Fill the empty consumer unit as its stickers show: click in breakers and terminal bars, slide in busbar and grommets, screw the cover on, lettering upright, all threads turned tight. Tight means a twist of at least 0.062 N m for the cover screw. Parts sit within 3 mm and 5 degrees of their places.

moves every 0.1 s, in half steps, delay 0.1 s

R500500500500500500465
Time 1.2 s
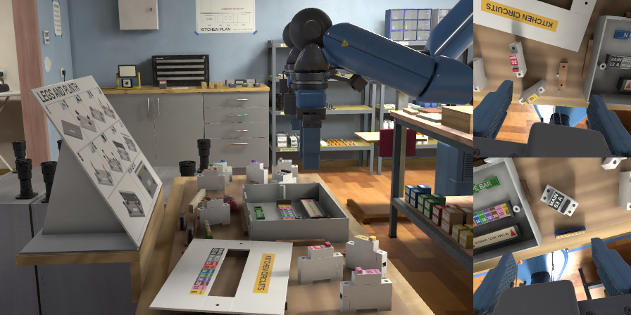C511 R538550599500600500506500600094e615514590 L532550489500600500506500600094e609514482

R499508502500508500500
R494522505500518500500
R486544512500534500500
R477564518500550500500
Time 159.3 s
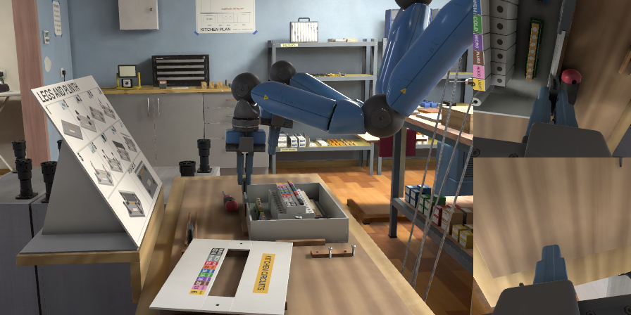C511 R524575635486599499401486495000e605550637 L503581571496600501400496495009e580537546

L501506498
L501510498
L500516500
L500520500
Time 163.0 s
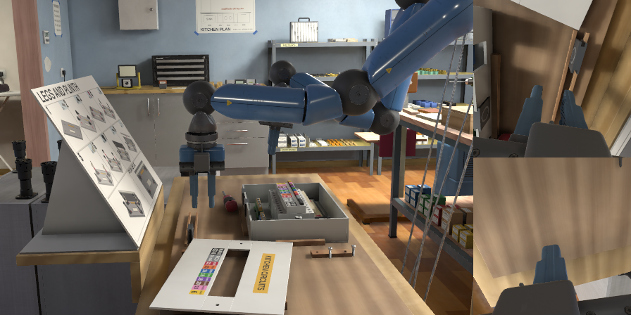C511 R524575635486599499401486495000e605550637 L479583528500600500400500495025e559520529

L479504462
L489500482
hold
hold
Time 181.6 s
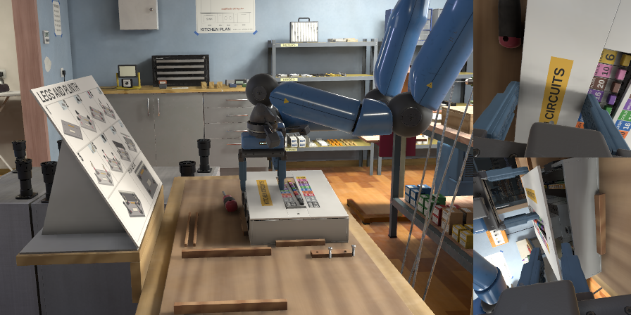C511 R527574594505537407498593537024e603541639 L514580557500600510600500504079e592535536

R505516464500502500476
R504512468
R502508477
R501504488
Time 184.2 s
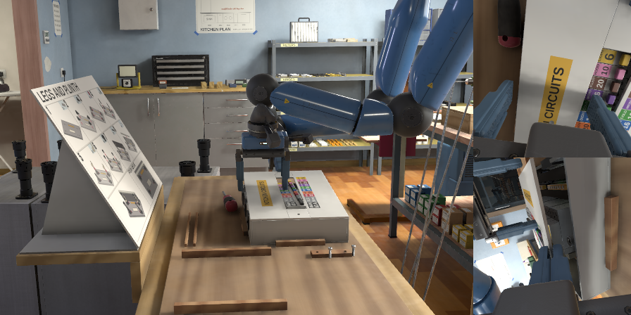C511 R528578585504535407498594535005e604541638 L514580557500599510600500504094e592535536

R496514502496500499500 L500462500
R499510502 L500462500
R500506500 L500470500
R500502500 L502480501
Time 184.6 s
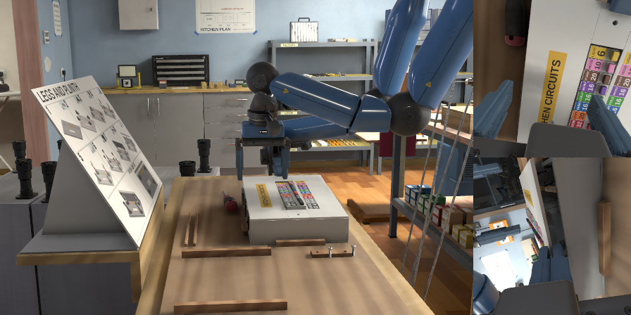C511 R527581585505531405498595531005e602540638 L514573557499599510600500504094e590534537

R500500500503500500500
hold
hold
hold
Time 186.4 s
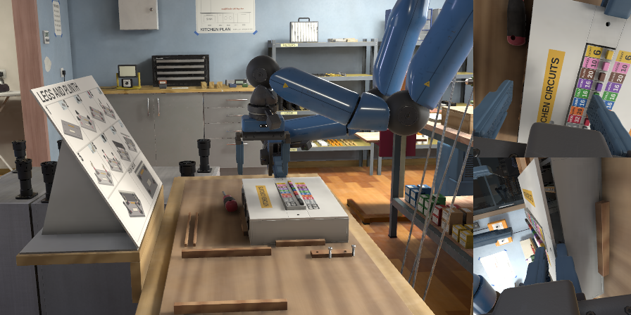C511 R527581585505532405498595532013e602540638 L514571557500599510600500504094e590534537

R500508507
R500510507
R500512510
R500514517
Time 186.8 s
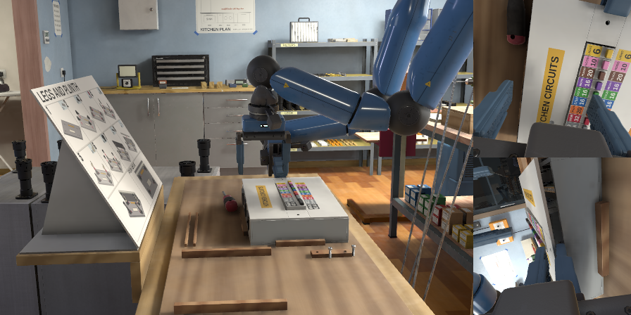C511 R527581585505531405498595531012e601540638 L514570556499599510600500505094e590534537

R499512524
R498506533
R496492535
R498490519
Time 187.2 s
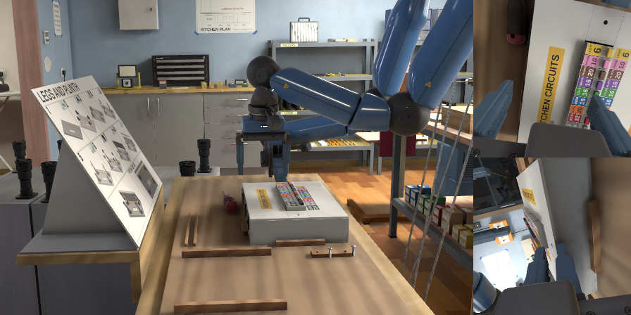C511 R527582589505531405499595531014e601540639 L514571556500599510600500504094e590534537

L501498498
hold
hold
hold
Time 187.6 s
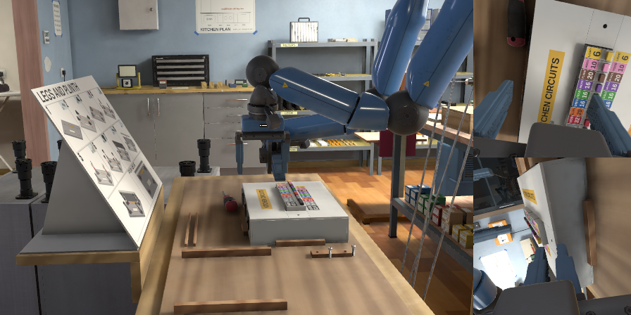C511 R527581591505532405498595532014e601540639 L514570557500599510600500504094e590534537

hold
R500500520510500500500 L508502489
R500498540524500501500 L522504471497500500460
R497496563540500503500 L536506449497500500460
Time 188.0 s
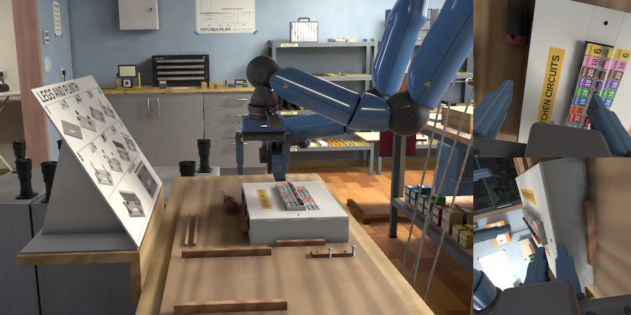C511 R527581593505535407499594535014e601540639 L515571555500599510600500504094e591534536

R497496583555500504500 L549508429497500500460
R497494603566500505500 L558510416496500502500
R496492615572500504500 L561512409495500504460
R493490622575500504500 L564514405493500502460
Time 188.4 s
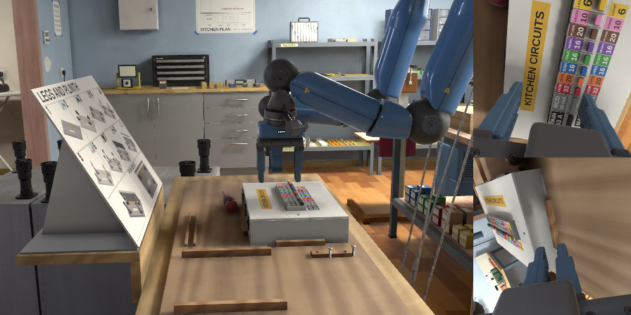C511 R526580611503569427496573569014e604541640 L525573541499600508600501504064e601539531

R493488622573500503500 L564514405494500501469
R493486615570500503500 L563514407494500498500
R493486605563500503500 L564514405494500498500
R495488579548500503500 L567512405494500498500
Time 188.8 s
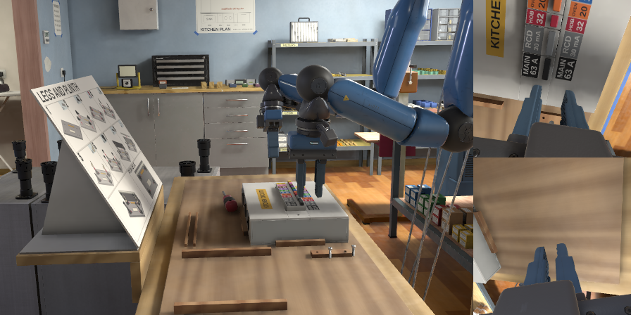C511 R525578637500596474496526596014e602540641 L539576520498600504600502504023e615542528

R499492552533498502500 L564516408495500496500
R501496526518498499500 L555528421495500496500
L541540439495500496500
R499500502 L524544465
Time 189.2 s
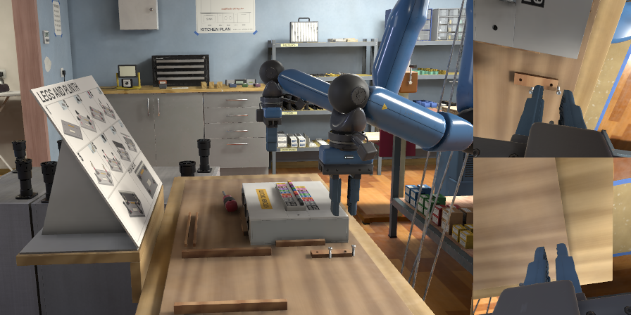C511 R525576650499600499495500600014e601540640 L552580500499600501600501504023e624543528

L507538488
L500522497
hold
hold
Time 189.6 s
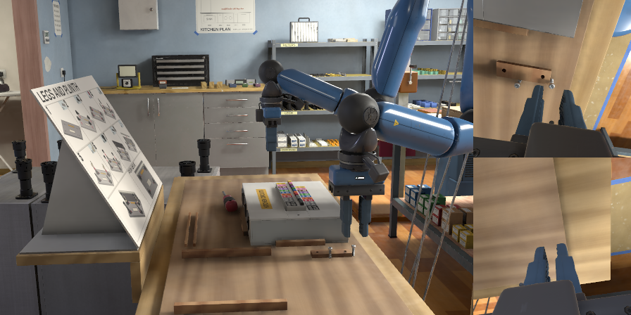C511 R524576650500600500495500600014e601540640 L555588495500600500600500504023e627543529

hold
L500512503
L500524503
L499526502
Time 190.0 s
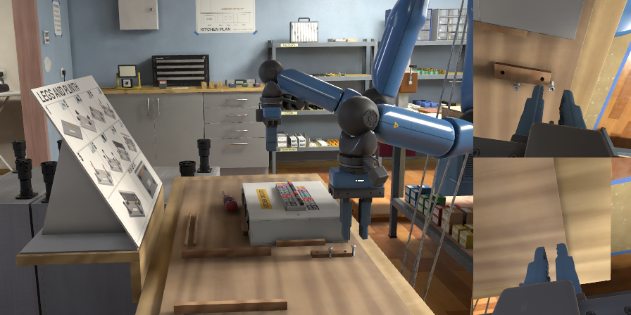C511 R525576650500600500495500600014e601540640 L555590496500600500600500504023e627543529

L499524502
L500514503
L502504501
hold
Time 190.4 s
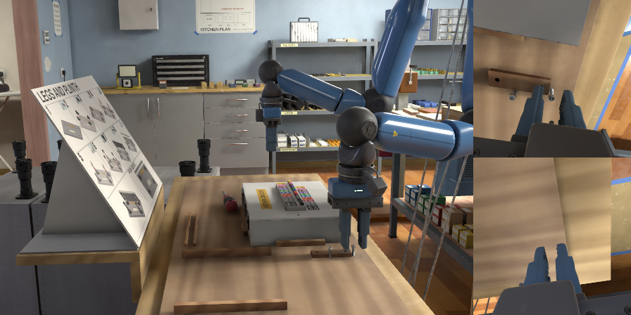C511 R524576650500600500495500600014e601540640 L555594496500600500600500504023e627543529

L500500500499500502477
L500500500
hold
hold
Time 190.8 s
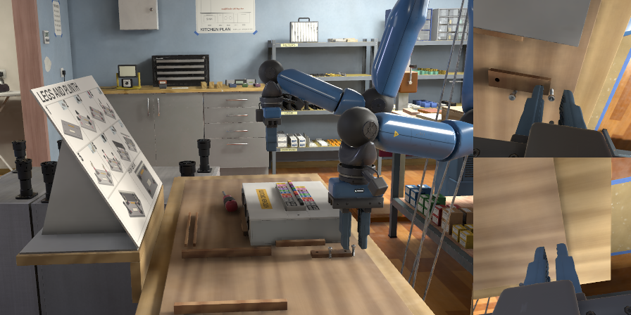C511 R525576650500600500495500600014e601540640 L555594496500600499600500504022e628543529

hold
hold
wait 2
L500482500
L499464502
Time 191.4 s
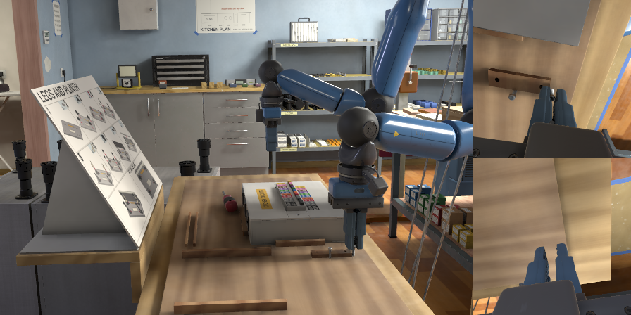C511 R525576650500600500495500600014e601540640 L555594496500600499600500504007e628543529

L494442515
L489430534
L480440563502500501500
L469458587502500504500
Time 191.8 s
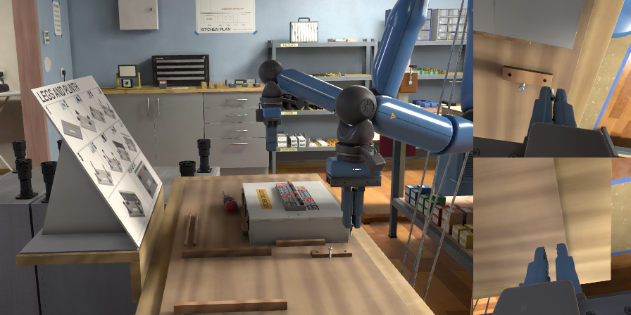C511 R525576650500600500495500600014e601540640 L554582500499600499600501504007e627543529

L464474601
L464486608502500504500
L464492611
L463492612503500502500
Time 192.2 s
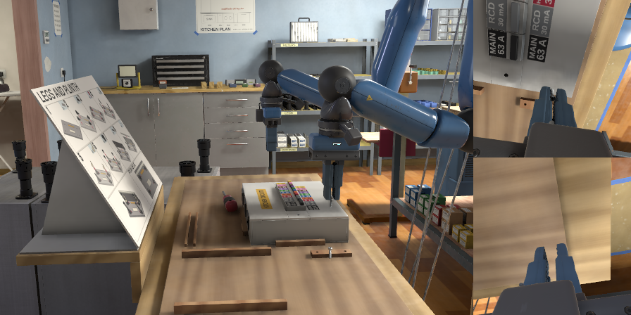C511 R525576650500600500495500600014e601540640 L547575521497600499600503504007e624543529

L461490611505500504500
L462490609
L464490611
L463490612503500500500
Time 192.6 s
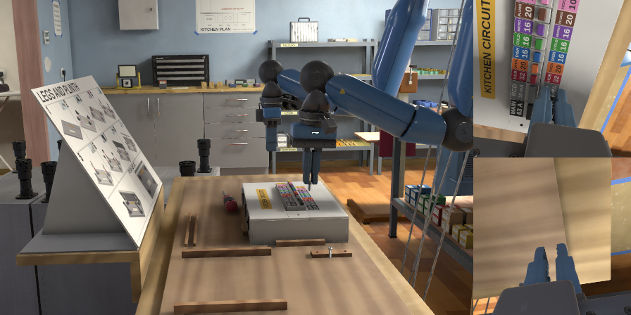C511 R525576650500600500495500600014e601540640 L539573545495600500600505505007e616542532

L463490612504500498500
L465492609502500497500
L469502597499500494500
L474516581498500493500
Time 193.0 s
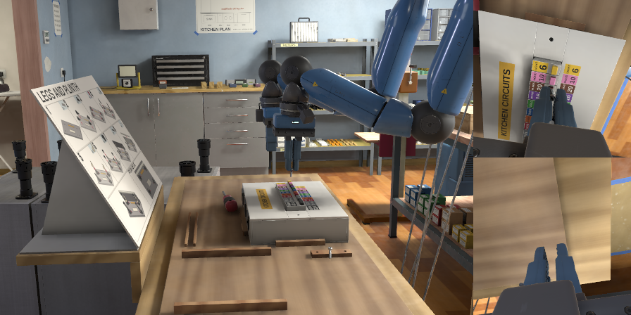C511 R524576650500600500495500600014e601540640 L531571570497600501600503505007e603539540

L484528548501500496500
L494532518
L500522503
hold
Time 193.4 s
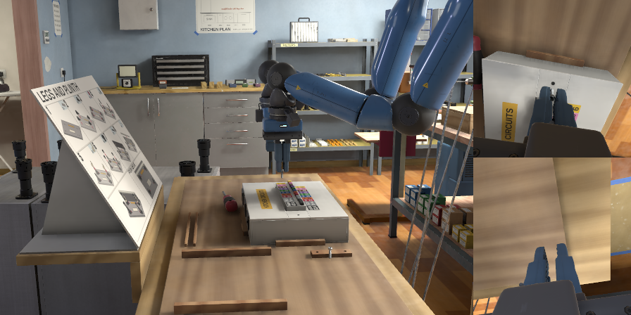C511 R524576650500600500495500600014e601540640 L527577582500600501600500505007e597536546

hold
hold
hold
hold
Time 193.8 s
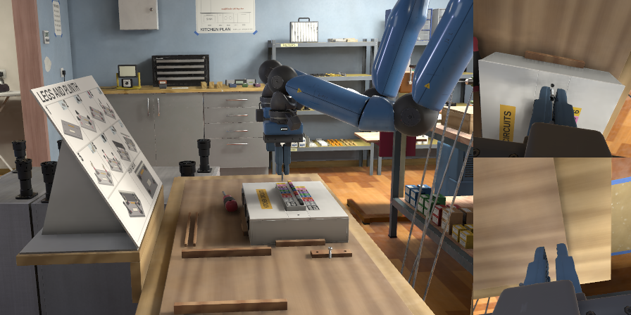C511 R525576650500600500495500600014e601540640 L528578581500600501600500505007e597536545

L500500500
L497500500
hold
L500498500
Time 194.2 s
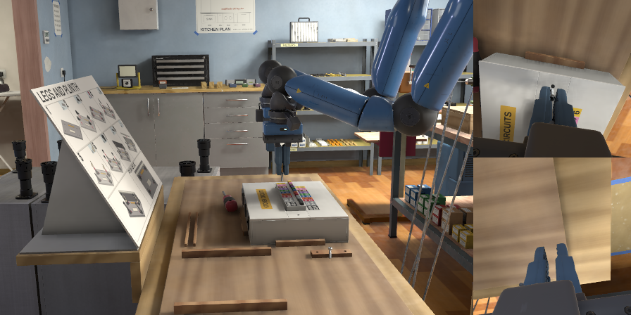C511 R525576650500600500495500600014e601540640 L527578582500600501600500505007e597536546

hold
hold
L502502501
L502506501
L503508502497500500500
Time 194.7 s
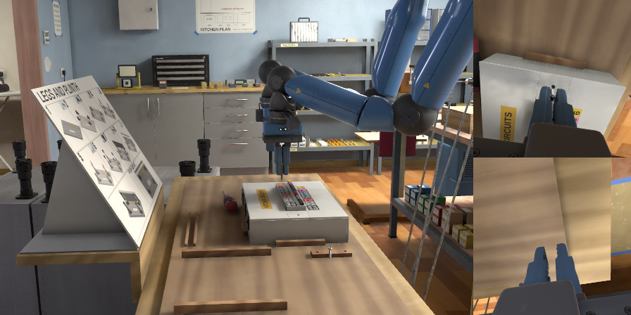C511 R524576650500600500495500600014e601540640 L527578582500600501600500505007e597536546

L503508502
L502508501
L501510498
L501508498
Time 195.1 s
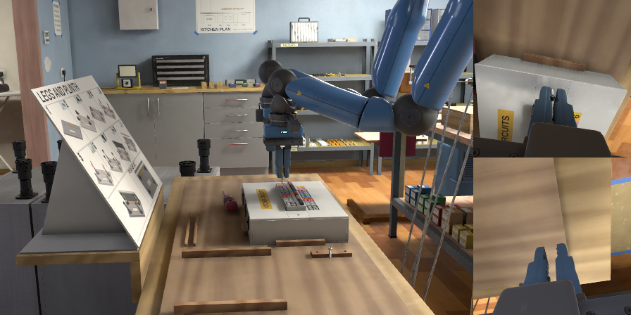C511 R525576650500600500495500600014e601540640 L528580582500600500600500505007e597536546

L501508498
L501508498
L501510498
L500510500
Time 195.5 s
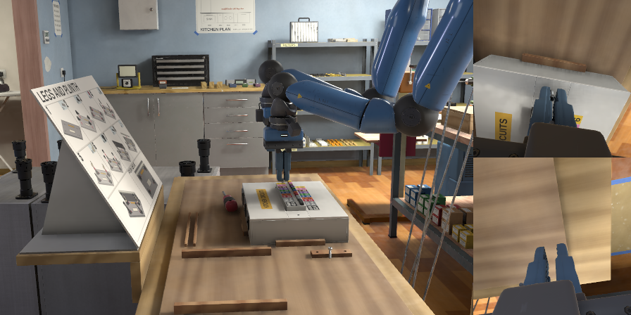C511 R525576650500600500495500600014e601540640 L528582582500600500600500505007e598536545

L500510500
L500506500
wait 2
L502500501500500500515
hold
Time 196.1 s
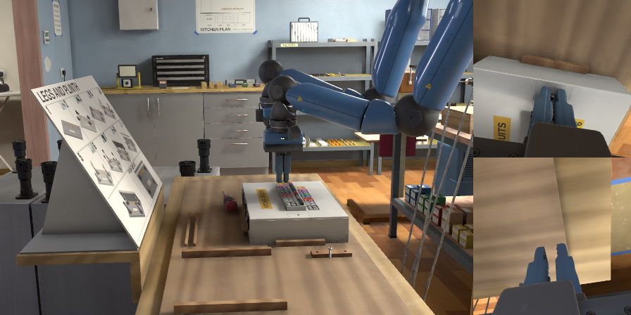C511 R525576650500600500495500600014e601540640 L528584582500600500600500505007e598536545

hold
hold
hold
hold
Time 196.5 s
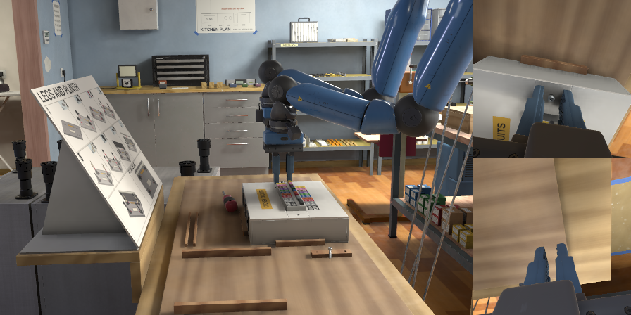C511 R525576650500600500495500600014e601540640 L528584582500600500600500505022e598536545

hold
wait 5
L501492498
L500476497
L503462482501490498500
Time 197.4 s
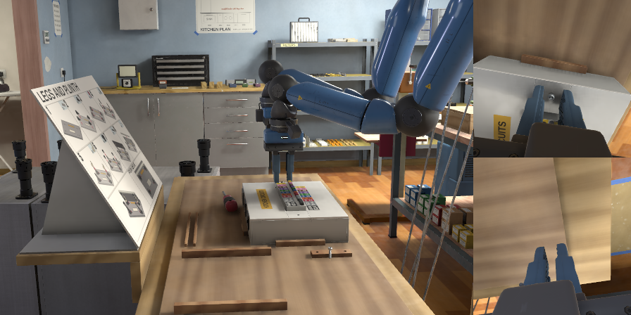C511 R524576650500600500495500600014e601540640 L528582582500600500600500505022e598536545

L508454456501474498500
L514466428500458500500
L518486403500444500500
L520500390500436500500
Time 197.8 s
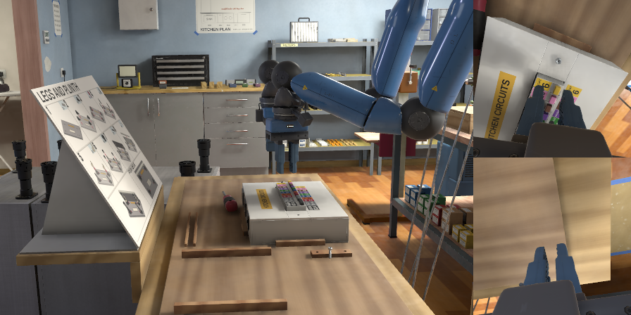C511 R524576650500600500495500600014e601540640 L530574570500600500596500529022e600538542

L520504387500432503500
L520506387500432503500
L519506389499434502500
L519506389500434500500
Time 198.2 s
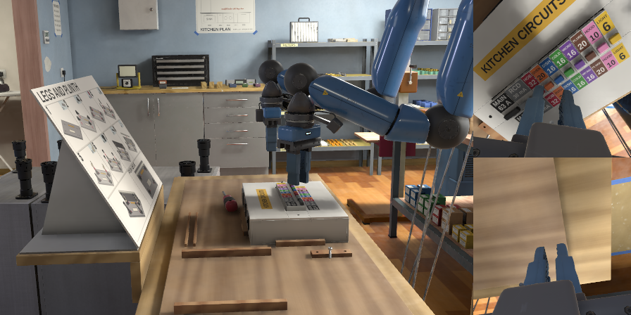C511 R525576650500600500495500600014e601540640 L534575545498600501569501572022e610541533

L520506387500434500500
L520506387498434499500
L520506387498434499500
L520504387500434497500
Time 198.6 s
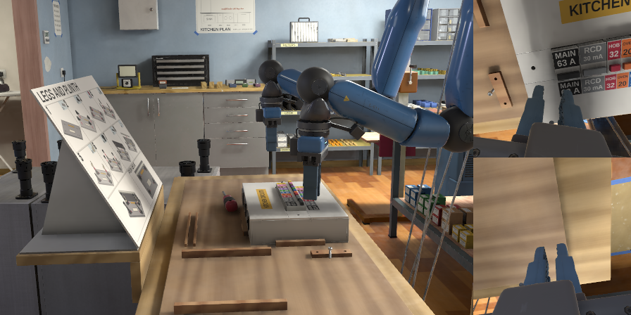C511 R525576650500600500495500600014e601540640 L539577520498600500524500597022e615542528

L520506390501434496500
L518520403500442497500
L513540427498456499500
L508550453498472499500
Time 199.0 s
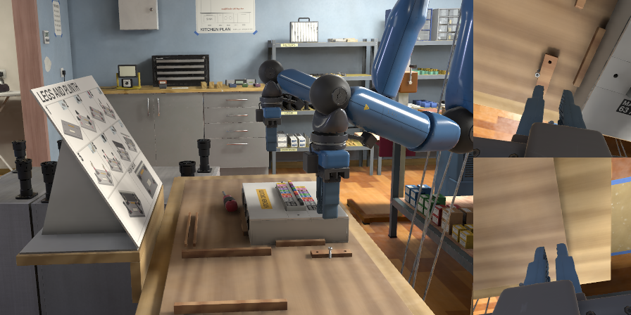C511 R525576650500600500495500600014e601540640 L543580497500600501478499598022e615542525

L503546480
L499530494
L500512500
hold
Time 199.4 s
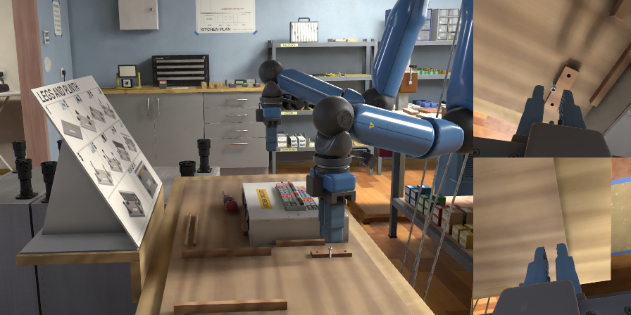C511 R525576650500600500495500600014e601540640 L544588493500600501470500595022e616542524

hold
hold
L499510502
L499520502499498502500
L500524503
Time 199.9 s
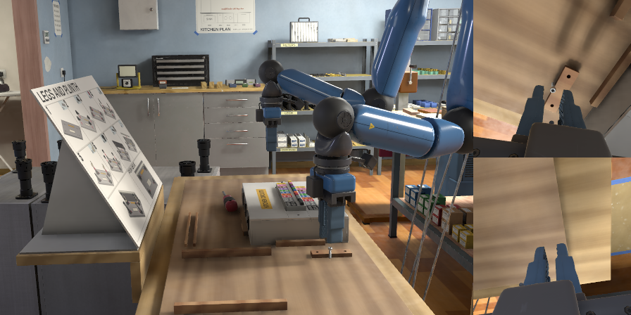C511 R525576650500600500495500600014e601540640 L543589493500600500470500596022e616542524

L500522503
L500512500
L500504500
hold
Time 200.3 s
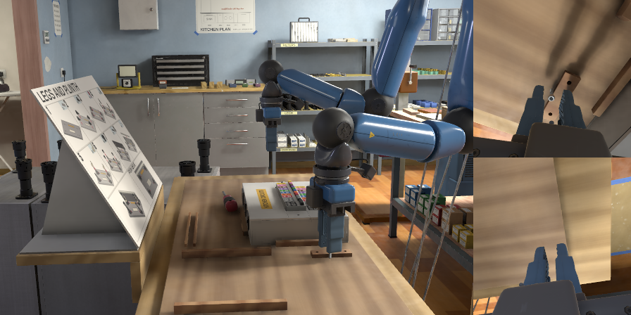C511 R525576650500600500495500600014e601540640 L543594494500600500470500595022e617542525

L500500500500500500478
hold
hold
hold
hold
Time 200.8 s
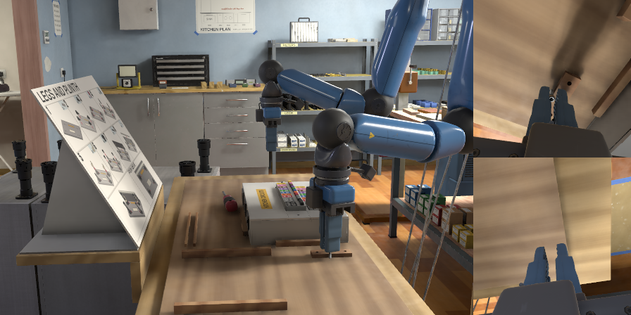C511 R525576650500600500495500600014e601540640 L543594493500600500469500595008e617542525

hold
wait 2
R500500490500486500500 L502480501
R501502476500468500500 L500460503500492500500
R503502462500448500500 L496452509500470500500
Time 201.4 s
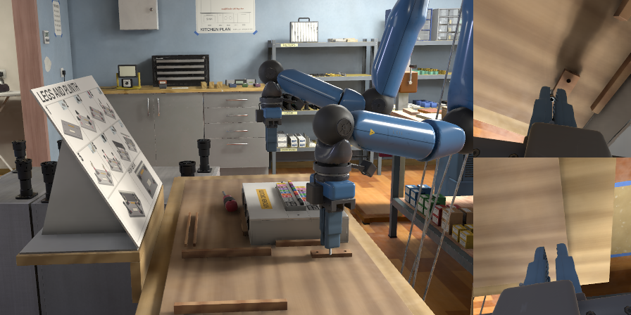C511 R524576648500600500487500599014e601540640 L543591494500600500469500595007e617542525

R505502451500430500508 L491454516500446500500
R504502445500422500500 L490466520500432500500
R502502444499420502500 L488480523501426498500
R502502444499422502500 L488488523501424498500
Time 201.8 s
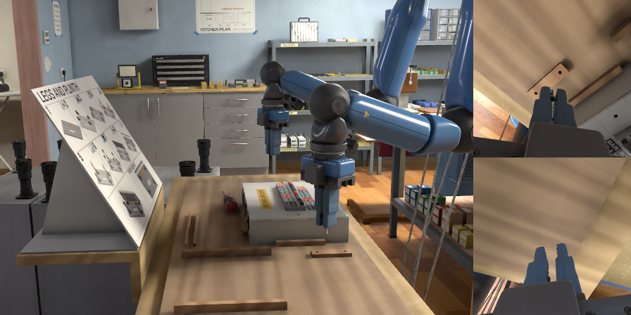C511 R525576637500600500438500579021e602540638 L542582497500600499432500573007e615542525

R504502445500422500500 L488490523500424500500
R504502445500420500500 L489490522502424501500
R503502442500420500500 L489488522502424501500
R503502442500420500500 L489488524500424500500
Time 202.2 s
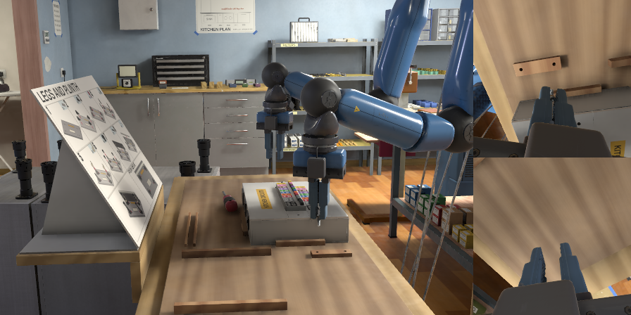C511 R526577625499600500404499528022e602541635 L539580502500600500403500523007e613542525

R504502445500420500500 L488488523500424500500
R502502444500420500500 L488488523500424500500
R502502444500420500500 L489490524502424501500
R502502444500420500500 L489490524500424503500
